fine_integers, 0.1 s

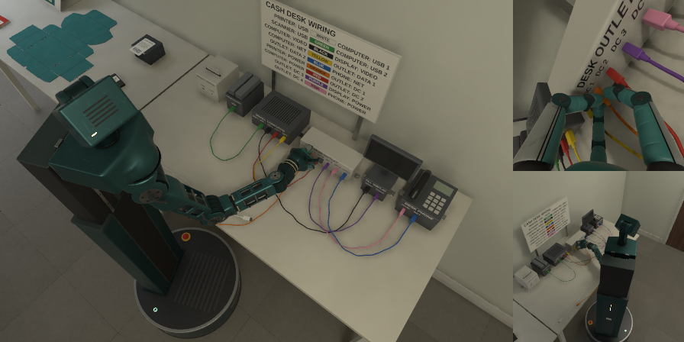R 469 474 55, 28 72 -63, -23 -59 -78, 5, tips 0 -1 144, 15 8 151, -13 7 151. Base. Camera 533 -392 1292, -17 50 -85, 96 28 -3
46909,47409,5453,-22222,4175,-1951,537,0,-131,14389,1457,841,15113,-1284,741,15070,0,0,0

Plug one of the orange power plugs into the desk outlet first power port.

46593,46561,6088,-22218,4171,-1961,459,0,-60,14403,1336,742,15049,-1262,771,15058,-7,0,-5
